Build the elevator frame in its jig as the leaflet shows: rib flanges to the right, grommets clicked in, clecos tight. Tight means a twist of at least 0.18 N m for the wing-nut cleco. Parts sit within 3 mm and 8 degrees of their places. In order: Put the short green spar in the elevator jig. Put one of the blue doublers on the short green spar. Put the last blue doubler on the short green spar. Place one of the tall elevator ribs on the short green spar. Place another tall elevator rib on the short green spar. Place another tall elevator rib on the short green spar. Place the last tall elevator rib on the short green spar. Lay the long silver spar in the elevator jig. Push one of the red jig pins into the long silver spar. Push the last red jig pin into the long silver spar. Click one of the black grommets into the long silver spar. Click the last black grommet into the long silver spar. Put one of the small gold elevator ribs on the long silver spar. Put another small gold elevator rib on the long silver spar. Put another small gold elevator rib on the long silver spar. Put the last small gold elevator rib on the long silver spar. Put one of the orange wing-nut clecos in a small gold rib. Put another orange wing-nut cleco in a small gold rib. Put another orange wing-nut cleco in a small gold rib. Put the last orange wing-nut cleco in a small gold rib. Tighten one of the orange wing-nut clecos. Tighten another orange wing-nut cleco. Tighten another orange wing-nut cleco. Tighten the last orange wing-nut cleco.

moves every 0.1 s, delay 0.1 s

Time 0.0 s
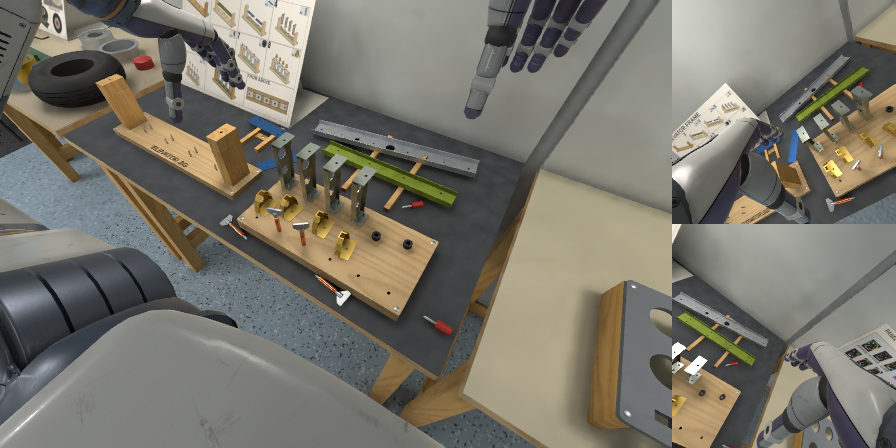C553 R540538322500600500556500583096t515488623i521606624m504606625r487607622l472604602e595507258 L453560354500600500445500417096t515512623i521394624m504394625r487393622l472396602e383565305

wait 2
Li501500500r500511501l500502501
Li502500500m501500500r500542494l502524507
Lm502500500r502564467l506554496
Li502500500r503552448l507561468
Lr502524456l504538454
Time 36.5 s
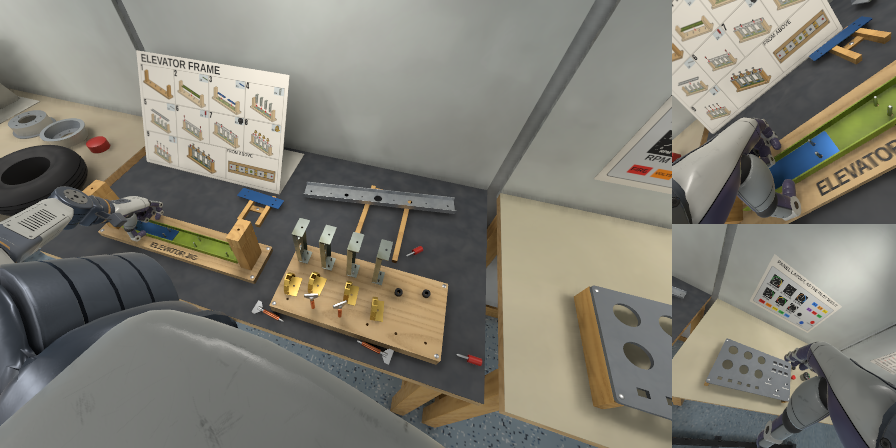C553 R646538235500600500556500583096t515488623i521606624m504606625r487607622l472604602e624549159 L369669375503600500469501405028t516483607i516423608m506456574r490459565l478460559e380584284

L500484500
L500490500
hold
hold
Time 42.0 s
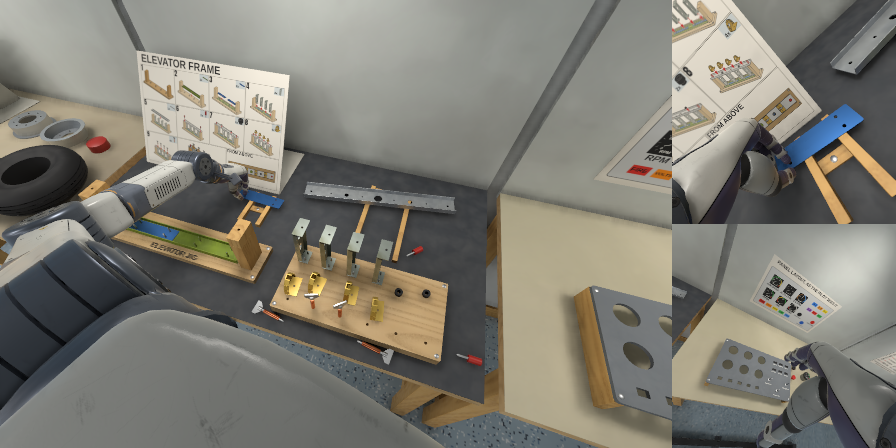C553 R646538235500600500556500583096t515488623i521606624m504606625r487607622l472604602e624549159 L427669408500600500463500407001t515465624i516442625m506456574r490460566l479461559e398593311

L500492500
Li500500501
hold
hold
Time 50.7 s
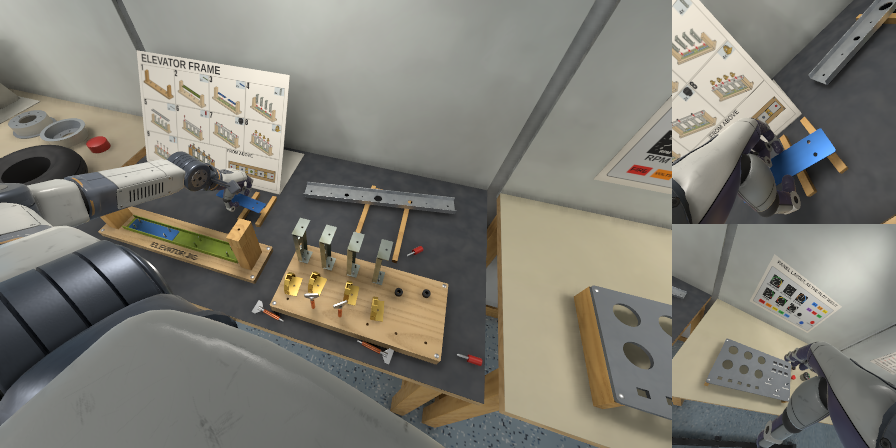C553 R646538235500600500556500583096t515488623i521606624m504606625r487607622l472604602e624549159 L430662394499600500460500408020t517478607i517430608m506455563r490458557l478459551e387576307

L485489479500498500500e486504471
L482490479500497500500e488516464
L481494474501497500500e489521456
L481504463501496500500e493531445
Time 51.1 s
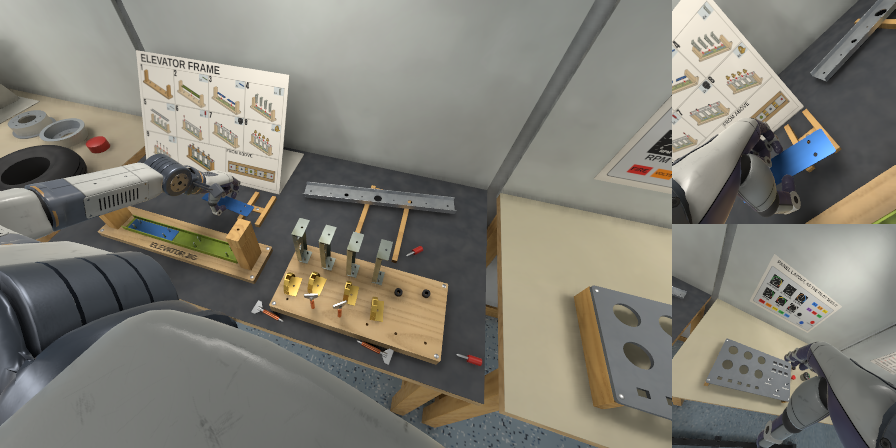C553 R646538235500600500556500583096t515488623i521606624m504606625r487607622l472604602e624549159 L424657386500600500463501407020t517478607i517430608m506455563r490457556l478458551e381576296

L484514456500495500500e497531442
L490521455500496499500e503529446
L495523461500497499500e508527454
L498520471e508520466
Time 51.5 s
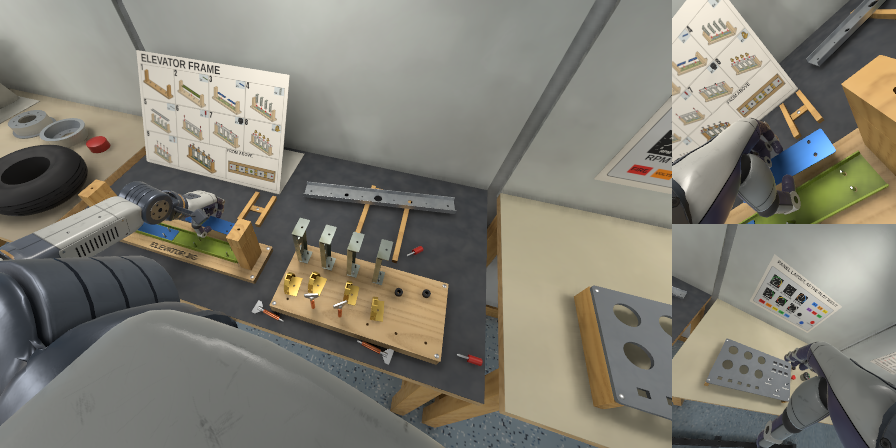C553 R646538235500600500556500583096t515488623i521606624m504606625r487607622l472604602e624549159 L418661369501600502469502405020t517478607i517430608m506455563r490457556l478458551e380588273

L500513482500499500500e505510480
L500507492e502503492
Le500500498
L500500500
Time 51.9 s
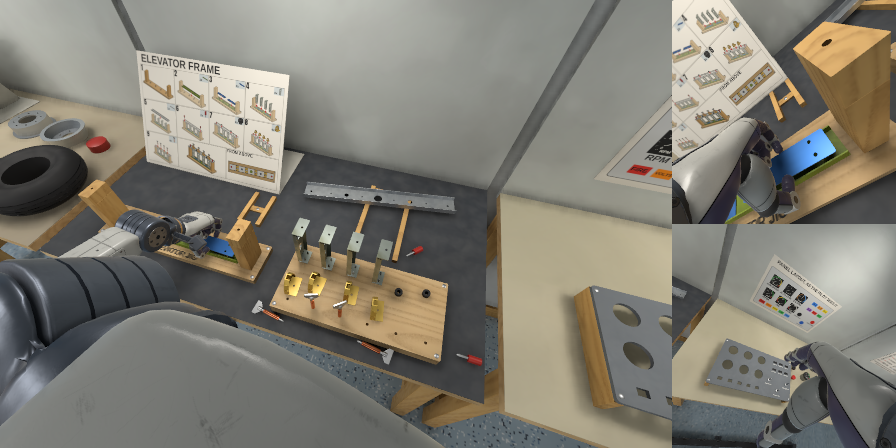C553 R646538235500600500556500583096t515488623i521606624m504606625r487607622l472604602e624549159 L417667360501600502471502404020t517478607i517430608m506455563r490457556l478458551e382594262

hold
hold
L500501501498500498500
L500503501498500497500
L500504501499500498500
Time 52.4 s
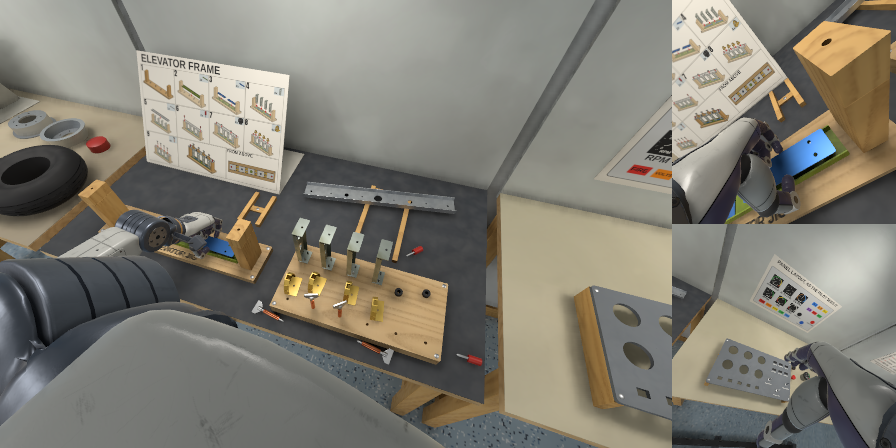C553 R646538235500600500556500583096t515488623i521606624m504606625r487607622l472604602e624549159 L417667360502600501471501404020t517478607i517430608m506455563r490457556l478458551e382593263

L500505500
L500506500
L500506500
L500504500
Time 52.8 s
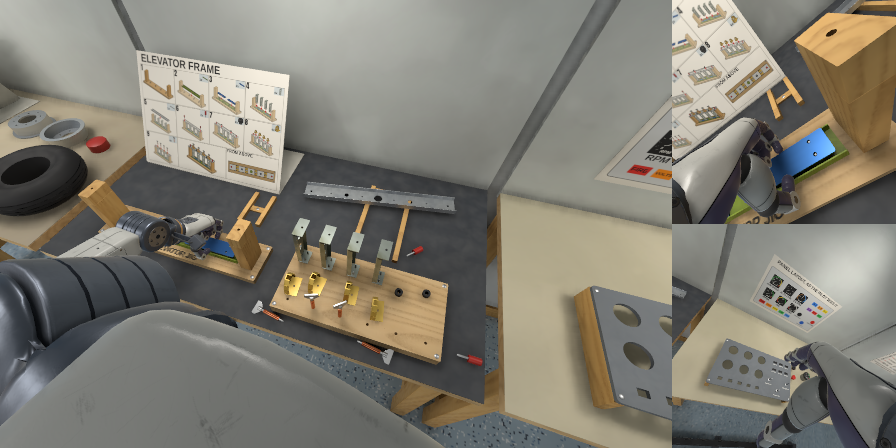C553 R646538235500600500556500583096t515488623i521606624m504606625r487607622l472604602e624549159 L417670360504600500471501404020t517478607i517430608m506455563r490457556l478458551e382594264

L500500500
hold
hold
hold
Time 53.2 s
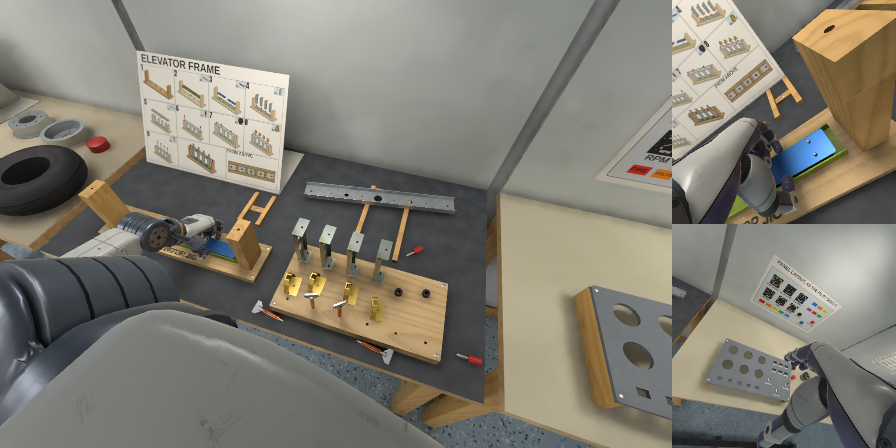C553 R646538235500600500556500583096t515488623i521606624m504606625r487607622l472604602e624549159 L417670360504600500471501404020t517478607i517430608m506455563r490457556l478458551e382594264

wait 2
Lt500495498i501506498
Lt500499500i500502500
Lt500501500i500499500
Lt500504500i500496500
Lt498506500i499493499m500500501
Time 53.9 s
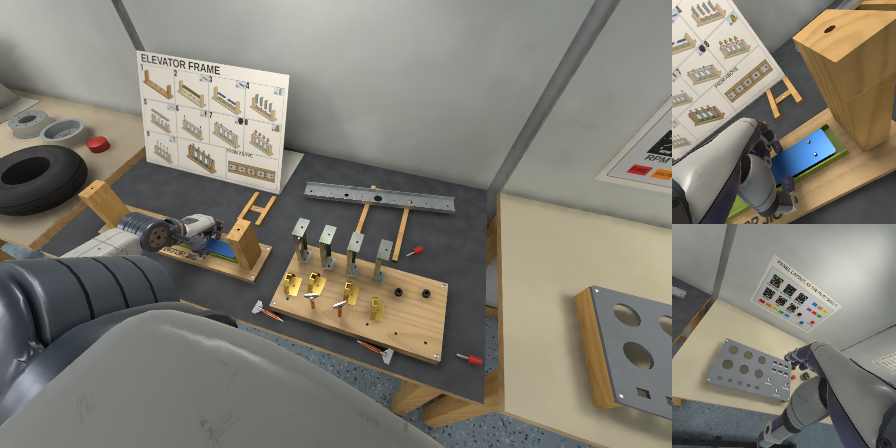C553 R646538235500600500556500583096t515488623i521606624m504606625r487607622l472604602e624549159 L417670360504600500471501404021t517478607i517430608m506455563r490457556l478458551e382594264

Lt499504500m500501505r500500503l500501504
Lt499503500m500500506r500502506l500501503
Li500499500m500500506r500504505l501502506
Lt501500500m500500506r500502505
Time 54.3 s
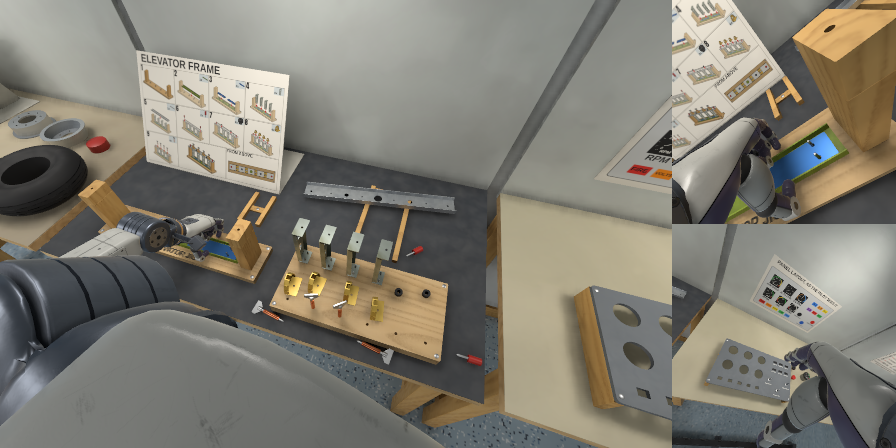C553 R646538235500600500556500583096t515488623i521606624m504606625r487607622l472604602e624549159 L417670360504600500471501404029t515484607i516423607m506456568r490458560l478460554e382594264

Lm500501505r500499503l500500503
Lr500499503l500500502
Lr500500502l500500502
hold
L500498500r500501501
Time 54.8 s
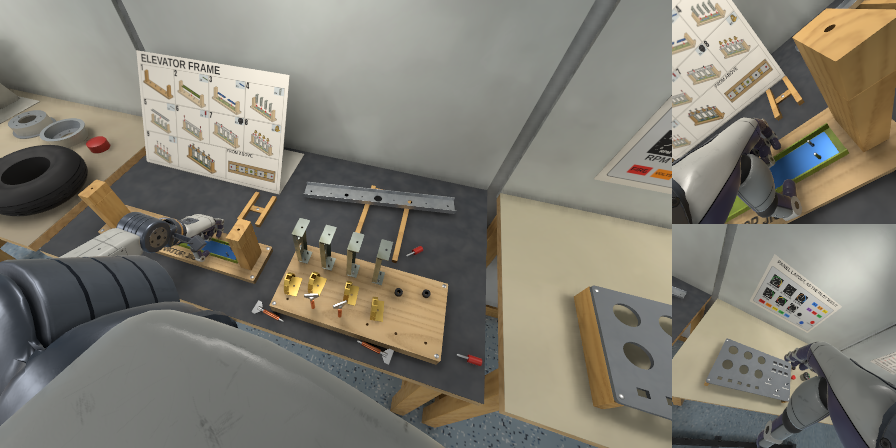C553 R646538235500600500556500583096t515488623i521606624m504606625r487607622l472604602e624549159 L417670360504600500471501404028t516483607i516423607m506457574r490459565l478461559e382594264

L500492500
L500486500
L500483500e500499495
L500484500e503506493
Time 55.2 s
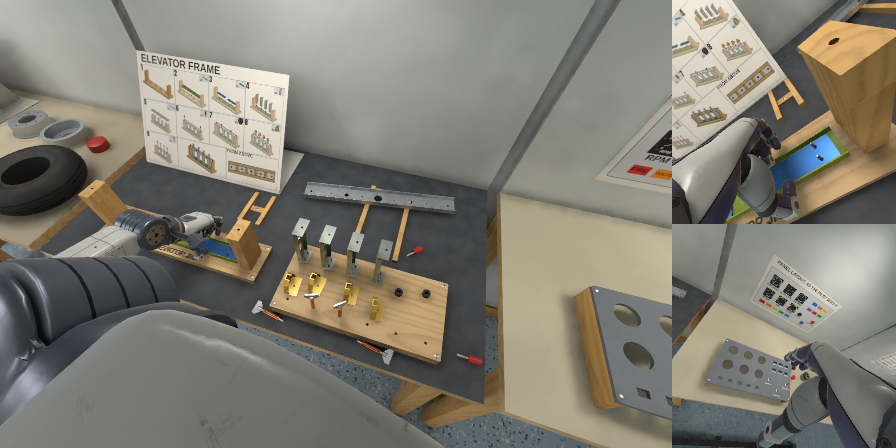C553 R646538235500600500556500583096t515488623i521606624m504606625r487607622l472604602e624549159 L417667360504600500471501404028t516483607i516423607m506457574r490460566l478461560e381592264

L500490500e503506495
Le501502499
hold
hold
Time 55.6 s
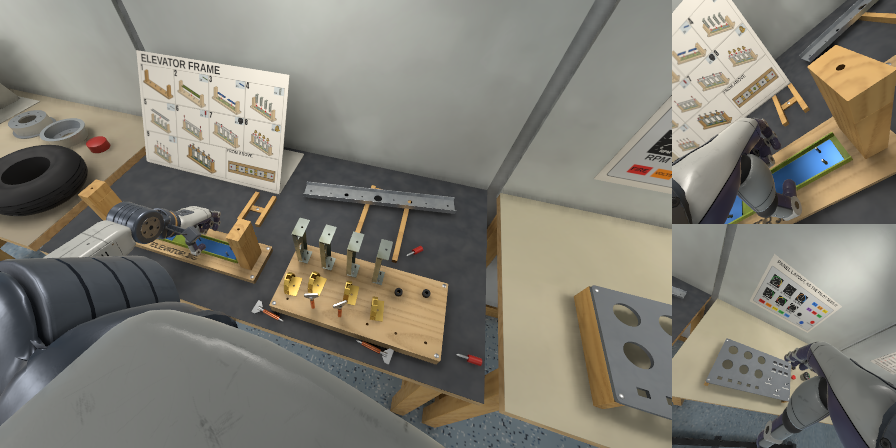C553 R646538235500600500556500583096t515488623i521606624m504606625r487607622l472604602e624549159 L417662360504600500471501404028t516483607i516423607m506457574r490460566l479461560e382594262

Li500500501
Lt500502504i499496506
Lt502510513i498487515
Lt500520516i499478515
Lt499525511i500480509
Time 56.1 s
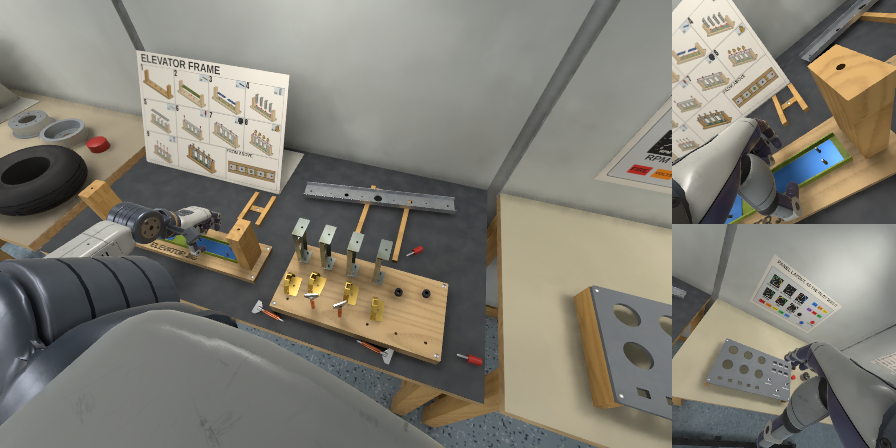C553 R646538235500600500556500583096t515488623i521606624m504606625r487607622l472604602e624549159 L417662360504600500471501404039t518489616i514413619m506457574r490460566l479461560e382594262

Lt500519504
Lt499509500i501494499
Lt499503499
hold
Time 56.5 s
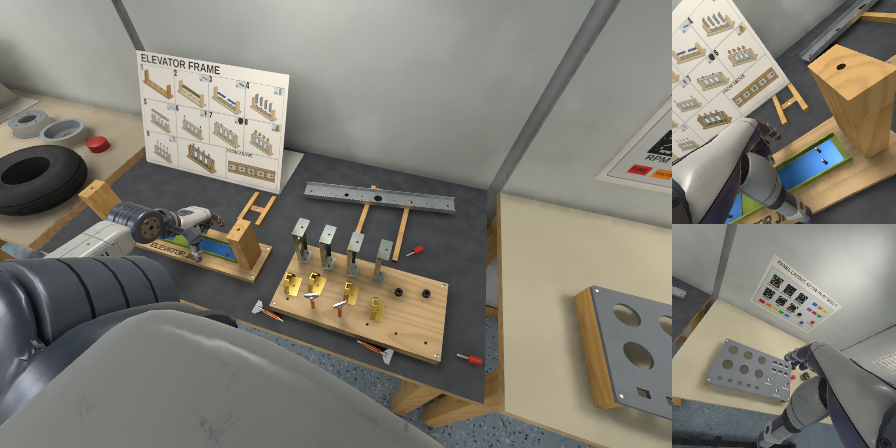C553 R646538235500600500556500583096t515488623i521606624m504606625r487607622l472604602e624549159 L417662360504600500471501404070t517511623i515396624m506457574r490460566l479461560e382594262

Li500499500
Lt499501500
hold
hold
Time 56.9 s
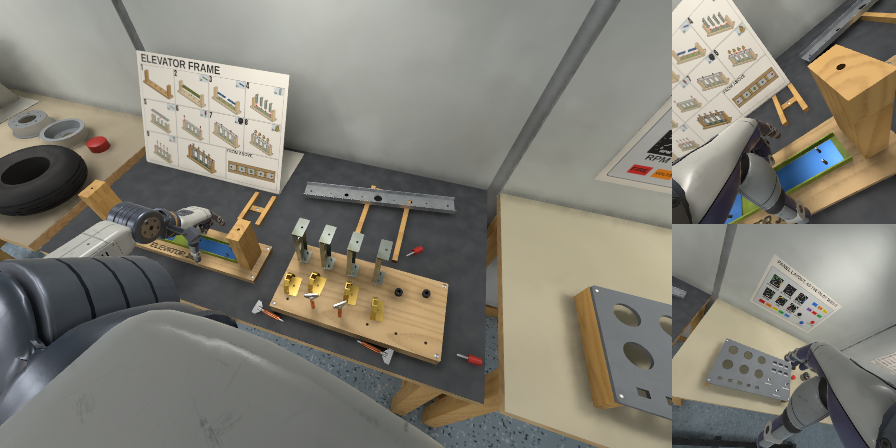C553 R646538235500600500556500583096t515488623i521606624m504606625r487607622l472604602e624549159 L417662360504600500471501404072t515513623i515394623m506457574r490460566l479461560e382594262

hold
hold
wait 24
L503488499e501501497
L507475498t500495501i500510502e505507492
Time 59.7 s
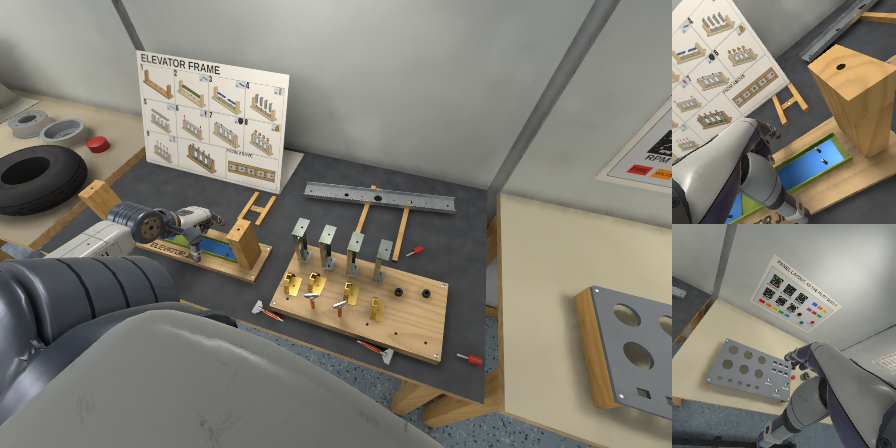C553 R646538235500600500556500583096t515488623i521606624m504606625r487607622l472604602e624549159 L417662360504600500471501404072t515512623i515394623m506457574r490460566l479461560e382594262

L512463497t500488502i500518502e505507493
L518456496t500488501i500517501e507511496
L525455495t500487500i500512500e504508502
L531458495t500490500i500505500e501502510
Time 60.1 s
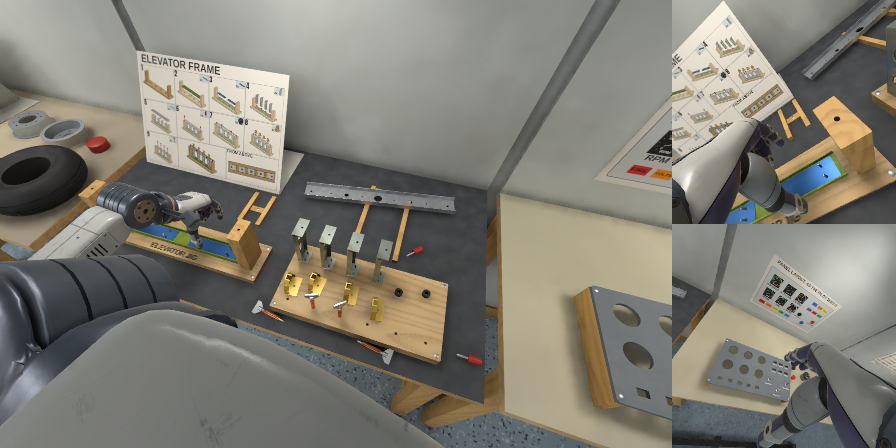C553 R646538235500600500556500583096t515488623i521606624m504606625r487607622l472604602e624549159 L423646358504600500471501404051t515501625i515412625m506457574r490460566l479461560e384597259

L539465496499501501500t500497500i500506500
L545473495t501483499i501519498m500500498r500500498l500500498
L550482495t500495500i500505500m500500501r500499500l501500500
L553489495500500501500t500499500i500494500m500500501r500500501
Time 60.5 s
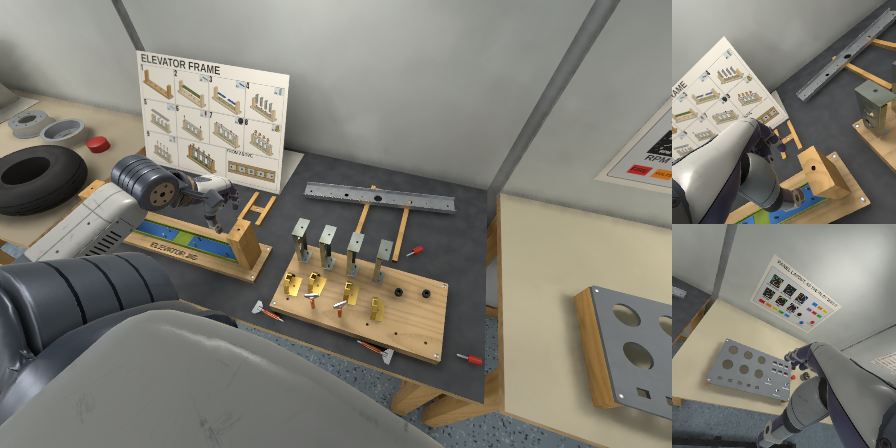C553 R646538235500600500556500583096t515488623i521606624m504606625r487607622l472604602e624549159 L441632356503600500470501405031t515488624i516426625m506457573r490460565l478461559e384598265

L555495495i499488501l500500501
L554498495500501501500
L551499495
L547499495
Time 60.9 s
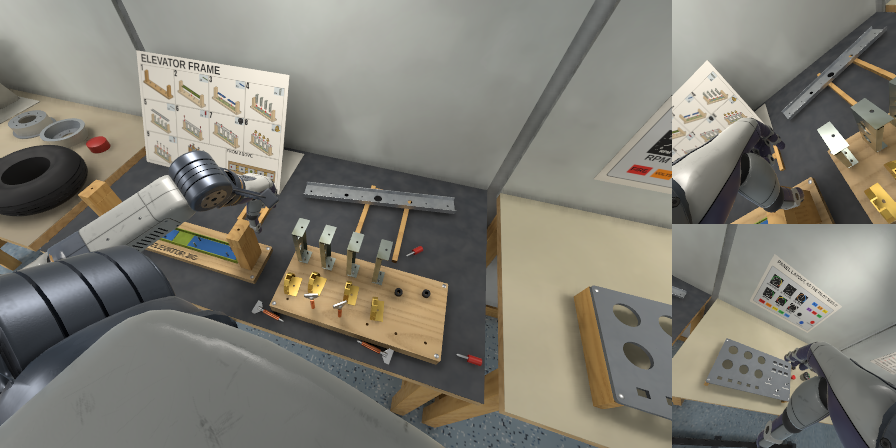C553 R646538235500600500556500583096t515488623i521606624m504606625r487607622l472604602e624549159 L464630354501600500470500405039t515491625i515416626m506457574r490460566l479461560e387599282

L538499495500500500500
L528499496
L515500497e510502514
L505500499499501500500
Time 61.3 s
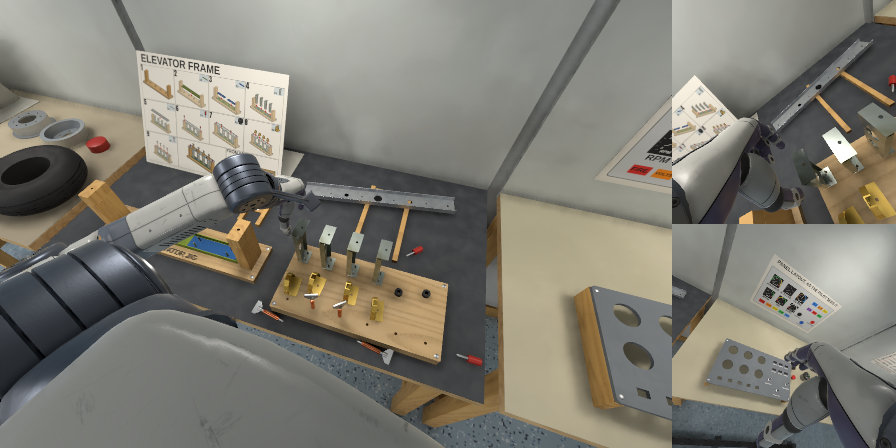C553 R646538235500600500556500583096t515488623i521606624m504606625r487607622l472604602e624549159 L478629352500600500470500405039t515491625i515416626m506457574r490460566l478461560e395602297

hold
L500500500500500500500
hold
hold
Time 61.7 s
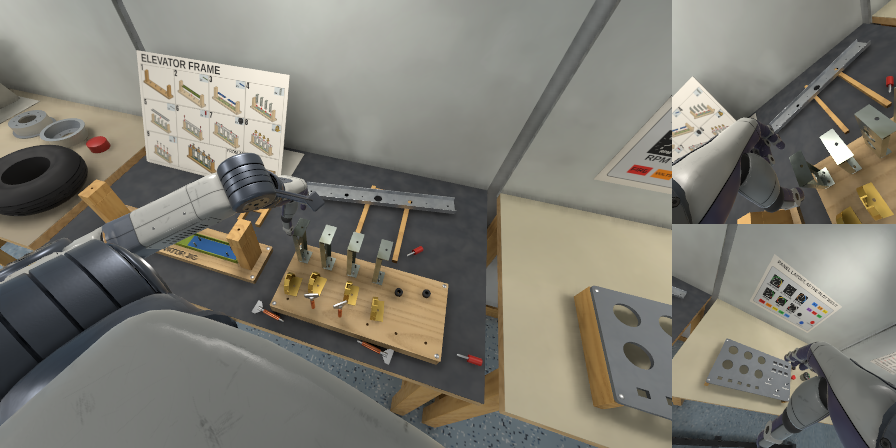C553 R646538235500600500556500583096t515488623i521606624m504606625r487607622l472604602e624549159 L479630352500600500469500405039t515491625i515416626m506457574r490460566l478461560e396601299

L500509500
L500517499
L500520499
L500519500
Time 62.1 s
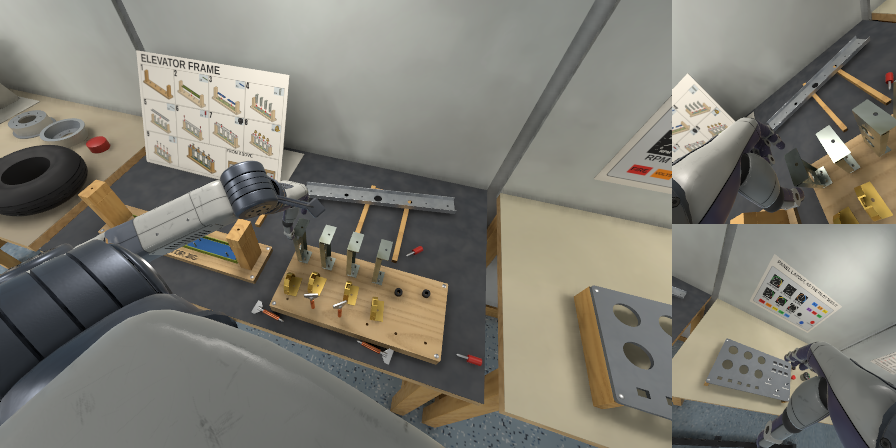C553 R646538235500600500556500583096t515488623i521606624m504606625r487607622l472604602e624549159 L479634352500600500469500405040t515491625i515416626m506457574r490460566l478461560e396603298

L500517500
L500513500
L500507500
hold
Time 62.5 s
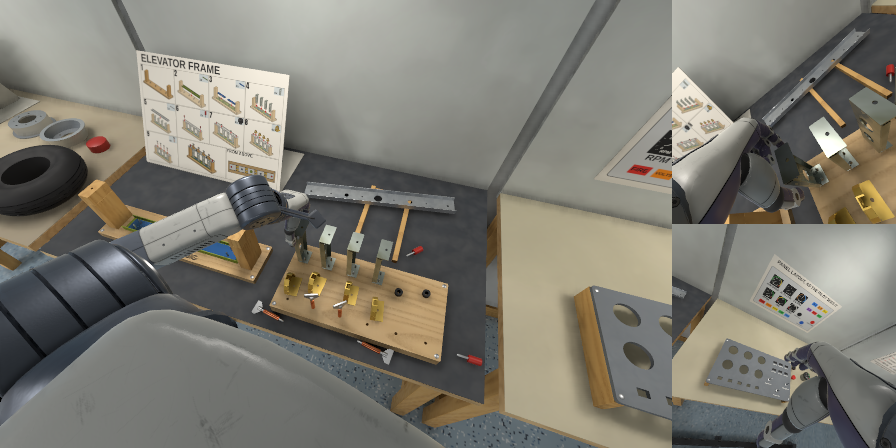C553 R646538235500600500556500583096t515488623i521606624m504606625r487607622l472604602e624549159 L479640352500600500469500405040t515491625i515416626m506457574r490460566l478461560e396605295

hold
Lt500494500i500504500
hold
Li500504500
Lt500496500i500505500
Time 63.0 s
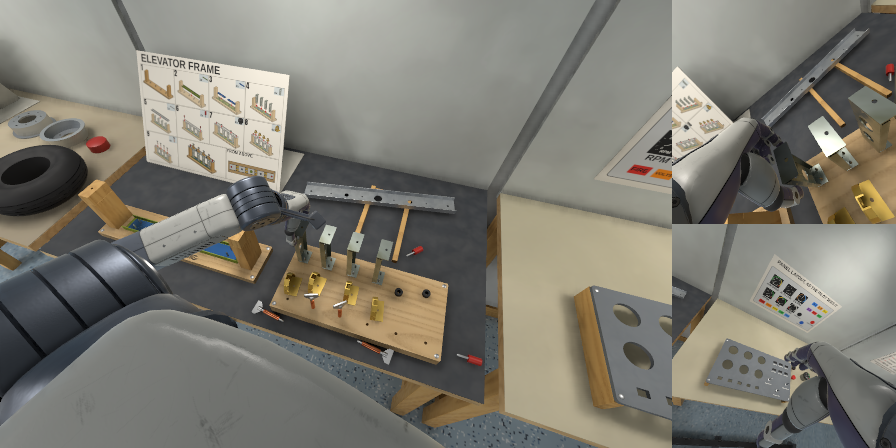C553 R646538235500600500556500583096t515488623i521606624m504606625r487607622l472604602e624549159 L479641352500600500469500405034t515487625i515418626m506457574r490460566l478461560e396605294

Li500505500
Lt500497500i500505500
Lt500501500i500501500
Lt501494499i501507499m500500499r500500499
